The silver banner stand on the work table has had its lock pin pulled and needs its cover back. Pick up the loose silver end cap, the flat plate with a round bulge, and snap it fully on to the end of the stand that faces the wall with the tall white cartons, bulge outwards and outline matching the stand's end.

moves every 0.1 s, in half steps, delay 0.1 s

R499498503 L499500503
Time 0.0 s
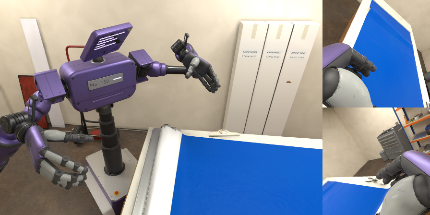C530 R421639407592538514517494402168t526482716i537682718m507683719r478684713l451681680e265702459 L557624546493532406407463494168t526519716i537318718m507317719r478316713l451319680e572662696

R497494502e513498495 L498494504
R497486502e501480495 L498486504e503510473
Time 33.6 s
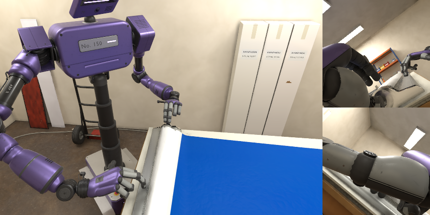C530 R461729437577564509562423514075t710524597i537623719m508628720r484559616l472552640e292639454 L504718572488556418504583556049t526432717i537357720m507356719r482425598l462426589e437690736

R495550508500502504500m500481494
R497546506i500497500m499481494l506503496
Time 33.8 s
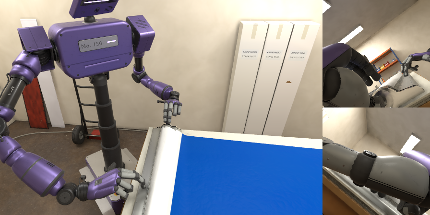C530 R461730437581558508557419514077t710524597i537625719m507629720r484559616l472552640e294643456 L504718572488556418504583556049t526432717i537357720m507356719r482425598l462426589e437690736

Ri500493500m499481494
Ri501489500
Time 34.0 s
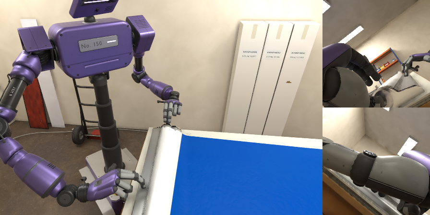C530 R461730437582557508555418514079t710524597i536627719m507631720r484559616l472552640e294645457 L504718572488556418504583556049t526432717i537357720m507356719r482425598l462426589e437690736

R498540504i501486499
Ri502484498
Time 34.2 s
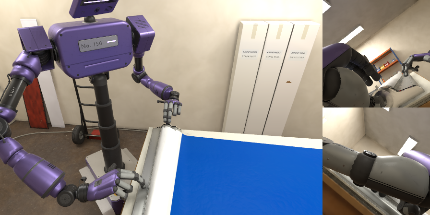C530 R461730437582557508556418514079t710524597i536627720m506630720r484559616l472552640e294645457 L504718572488556418504583556049t526432717i537357720m507356719r482425598l462426589e437690736

R499542505i501482497
Ri500481496 L499500494
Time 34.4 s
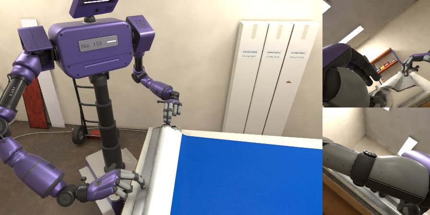C530 R461730437582557508556418514078t710524597i538627720m506629719r484559616l472552640e294645457 L504718572488556418504583556049t526432717i537357720m507356719r482425598l462426589e437690736

Ri499481496m500482495 L499500487
Ri499481496 L498500485
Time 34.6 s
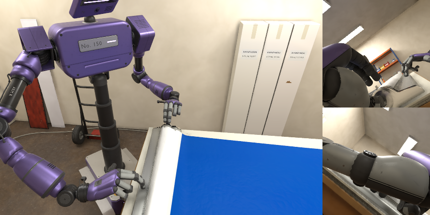C530 R461730437582557508556418513077t710524597i538626720m506628718r484559616l472552640e294645457 L504718571488556418504583556049t526432717i537357720m507356719r482425598l462426589e437691735

Ri498481496m500482495 L499500487
Rm501482494 L498500485
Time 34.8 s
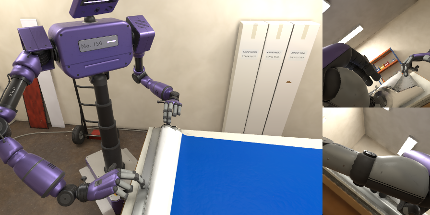C530 R461730437582557508556418513076t710524597i537625720m505628718r484559616l472552640e294645457 L504718570488556418504583556050t526433717i537357720m507356719r482425598l462426589e438691735

Rm501482494 L498500485t500499500
Ri499481496 L499502482
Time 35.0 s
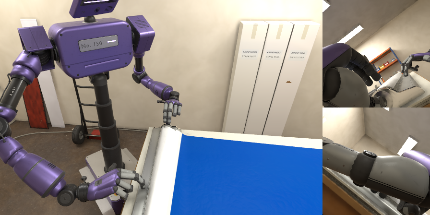C530 R461730438582557508556418514076t710524597i536625720m504627718r484559616l472552640e294645457 L503718570488557418504582557052t526435717i537357720m507356719r482425598l462426589e438691735

Ri500481496 L499504482
Rm501482494 L499504482
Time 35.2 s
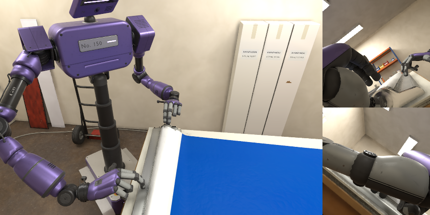C530 R461730438582557508556418514075t710524597i536625719m504627717r484559616l472552640e294645457 L503718570488557419504582557052t526435718i537357720m507356719r482425598l462426589e438691735

Ri501482496 L499504482
Ri502482496 L499504482
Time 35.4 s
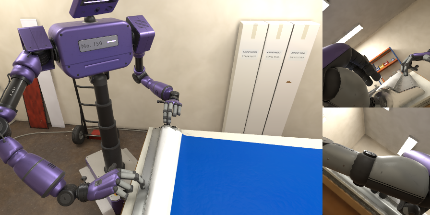C530 R461730437582557508556418514075t710524597i536624719m504626717r484559616l472552640e294645457 L503718569488557419504582557052t526435718i537357720m507356719r482425598l462426589e439691735

Rm501482494 L499504482
Ri502483497 L499504482
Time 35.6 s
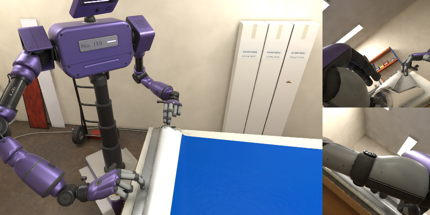C530 R461730437582557508556418513074t710524597i537624719m504625716r484559616l472552640e294645457 L504718569488557419504582557052t526435718i537357720m507356719r482425598l462426589e439691735

Ri502484497 L497504483
Ri501485498m501483494 L497504483
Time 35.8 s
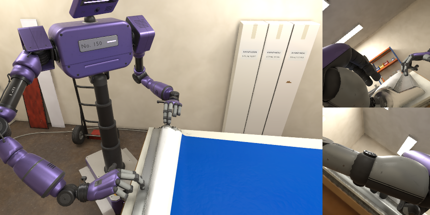C530 R461730437582557508556418513074t710524597i538624719m504625716r484559616l472552640e294644456 L504718569488557419504582557052t526435718i537357720m507356719r482425598l462426589e439691734

Ri500486498m501482494
Ri498486499
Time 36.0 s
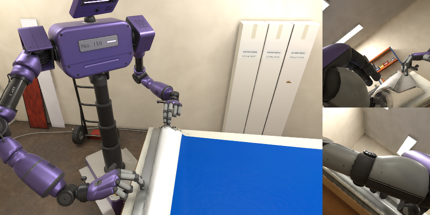C530 R461730436582557508556418513074t710524597i538624719m504624715r484559616l472552640e294644457 L503718568488557419504582557052t526436718i537357720m507356719r482425598l462426589e439691734

Ri497486498m501482494
Ri497486498
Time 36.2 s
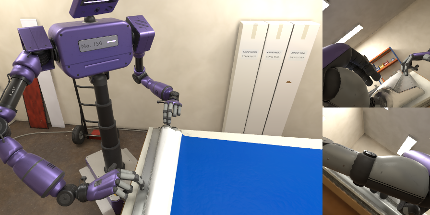C530 R461730436582557508556418513074t710524597i537624720m503624715r484559616l472552640e294644457 L503717568488557419504582557052t525435718i537357720m507356719r482425598l462426589e439692734

Ri498486497
Ri499485496
Ri501487497
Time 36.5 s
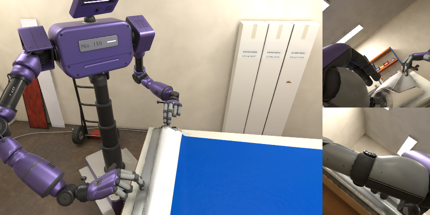C530 R461730437582557507556418514073t710524597i535624720m502623714r484559616l472552640e294644457 L503717568488557419504582557052t525435718i537357720m507356719r482425598l462426589e439692734

Ri503487497
Ri505487497
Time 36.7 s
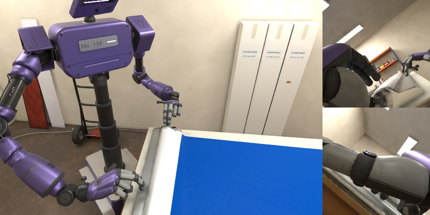C530 R461730437582557507556418514073t710524597i534623719m502622713r484559616l472552640e294644457 L503718568488557419504582557052t525435718i537357720m507356719r482425598l462426589e439692734

hold
Ri503487498 L499504494
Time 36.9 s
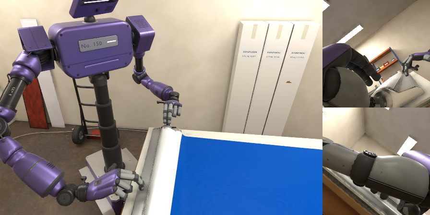C530 R461730436582557507556418514073t710524597i537624719m503622713r484559616l472552640e293644457 L503718568488557418504582557051t526435717i537357720m507356719r482425598l462426589e439692734

Ri500487498 L499504503
R496542514i498486499 L503502517
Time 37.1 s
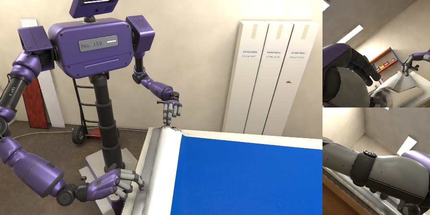C530 R461730436582557507556418513073t710524597i540624719m503622713r484559616l472552640e294644457 L503718568488557418504582557051t525434717i537357720m507356719r482425598l462426589e439692734

R496510514i496487499 L508488537
R496472514i494488499 L514474555
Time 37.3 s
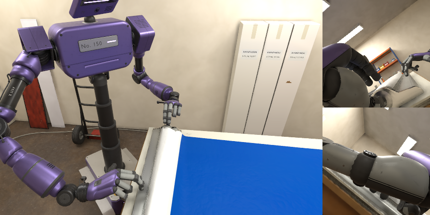C530 R461730436582557507556418513073t710524597i539624719m502622713r484559616l472552640e293644457 L503718569488556418504583556050t526433717i537357720m507356719r482425598l462426589e438691734

R493440511i495491498 L517464560
R485416506i496502499 L522458557
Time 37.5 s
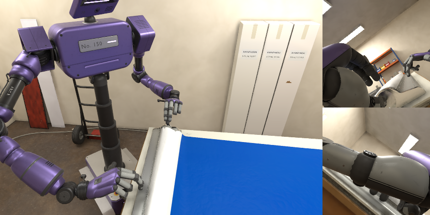C530 R461728437580560507559420513063t710524597i536615719m504610711r484559616l472552640e290641455 L505715575488556418504583556050t526433717i537357720m507356719r482425598l462426589e437689738

R478406506i501509501e483440475 L524456553
R474410506i503509501 L528454548
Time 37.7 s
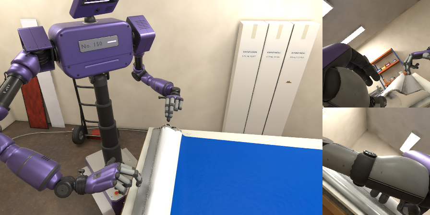C530 R459719438578562507561422513060t710524597i533613718m504607709r484559616l472552640e285636453 L508711581489556418504583556050t526433717i537357720m507356719r482425598l462426589e437687742

R471414506i504506501 L531454544e547488521
R466418506 L531452540e550488517
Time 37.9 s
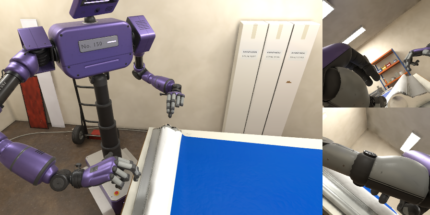C530 R457710438577563506562423513063t710524597i534621719m504607709r484559616l472552640e279629452 L511706586488556418504583556050t526433717i537357720m507356719r482425598l462426589e438684745

R471436506 L526462531e543494510
R480460505 L517476520e538502501
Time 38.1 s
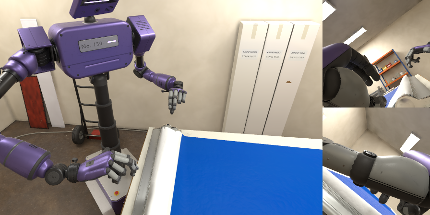C530 R453701439577563506562423513065t710524597i536623719m504606709r484559616l472552640e274623451 L514700590488556418504583556050t526433717i537357720m507356719r482425598l462426589e441682749

R490484503 L508490509e529508494
Le524510490
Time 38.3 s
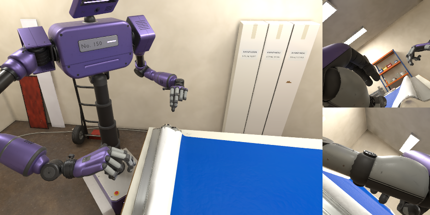C530 R451696439577563507562423513065t710524597i537623719m504606709r484559616l472552640e270620451 L516698593488556418504582556050t526433717i537357720m507356719r482425598l462426589e442681750

hold
hold
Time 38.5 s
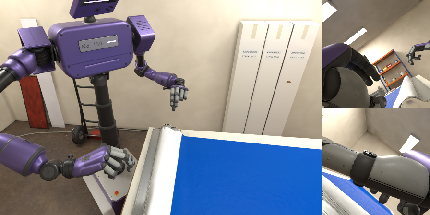C530 R451695439577563507562422514065t710524597i537623719m504606709r484559616l472552640e270620451 L517697593488556418504583556050t526433717i537357720m507356719r482425598l462426589e442681750

hold
hold
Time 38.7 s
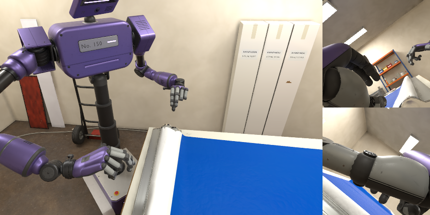C530 R451695439578562508561422514065t710524597i537623719m504606709r484559616l472552640e271620451 L516697593488556418504583556050t526433717i537357720m507356719r482425598l462426589e442681750

hold
hold
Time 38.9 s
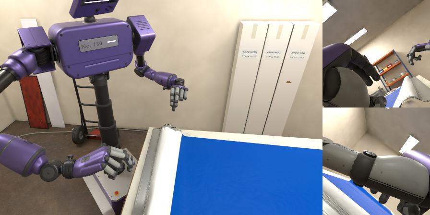C530 R451695439578562508561422514065t710524597i537623719m504606709r484559616l472552640e271620451 L517697593488556418504583556050t526433717i537357720m507356719r482425598l462426589e442681750

hold
hold
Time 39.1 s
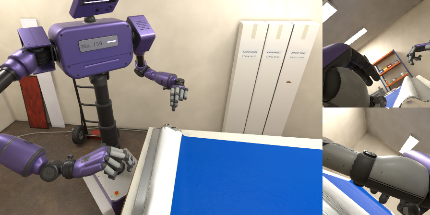C530 R451695439578562508561422514065t710524597i537623719m504606709r484559616l472552640e271620451 L516697593488556418504583556050t526433717i537357720m507356719r482425598l462426589e442681750

hold
hold
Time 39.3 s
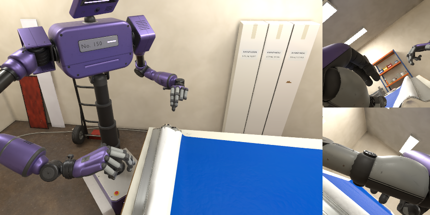C530 R451695439578562508561422514065t710524597i537623719m504606709r484559616l472552640e271620451 L517697593488556418504583556050t526433717i537357720m507356719r482425598l462426589e442681750

done
